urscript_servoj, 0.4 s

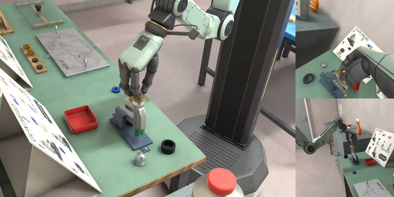R joints -1 22 103 -4 -88 5, 691 10 189, 0 -1 -100, 99 -11 0, 11, tips 20 40 148, 31 69 150, 8 71 149, -13 49 74. Torso joints 684. Base. Camera 1302 503 747, -64 -48 -60, -63 77 5
servoj([-0.0112, 0.3796, 1.8020, -0.0782, -1.5430, 0.0946])
rq_move(231)
set_thumb([0.020, 0.040, 0.148])
set_index([0.031, 0.069, 0.150])
set_middle([0.008, 0.071, 0.149])
set_ring([-0.013, 0.049, 0.074])
set_torso([0.684])
set_base([0.000, 0.000, 0.0000])

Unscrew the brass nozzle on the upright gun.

servoj([0.1323, 0.4485, 1.6864, 0.3696, -1.5926, -0.5313])
rq_move(255)
set_thumb([0.021, 0.054, 0.143])
set_index([0.029, 0.061, 0.147])
set_middle([0.008, 0.066, 0.146])
set_ring([-0.013, 0.050, 0.070])
set_base([0.000, 0.000, -0.0003])
